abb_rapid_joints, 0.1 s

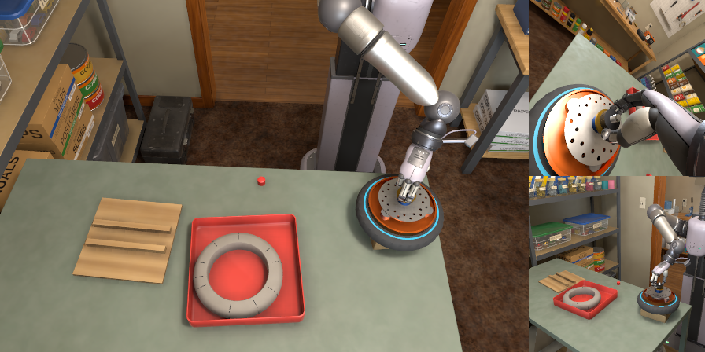R joints 122 11 52 90 85 68 -75, 566 -4 163, 0 0 -100, 88 -47 0, 30, tips 10 19 104, 21 62 106, 6 61 105, -9 35 48. Torso joints 829. Base. Camera 1128 -300 984, -58 -3 -81, -5 100 0
MoveAbsJ [122.0,10.7,51.6,89.7,85.1,67.6,-75.2], vmax, fine, tool0;
g_MoveTo 30.2;
Set_thumb [10.1,19.0,104.2];
Set_index [20.6,62.2,105.5];
Set_middle [6.0,61.5,105.2];
Set_ring [-8.6,35.2,47.7];
Set_torso [828.9];
Set_base [0.0,0.0,0.0];

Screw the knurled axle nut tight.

MoveAbsJ [122.2,21.6,52.1,96.9,79.2,49.4,-102.4], vmax, fine, tool0;
g_MoveTo 35.7;
Set_thumb [11.5,17.1,104.1];
Set_index [20.1,64.7,105.5];
Set_middle [5.8,64.2,105.2];
Set_ring [-8.7,35.0,47.9];
Set_base [0.1,-0.1,0.0];
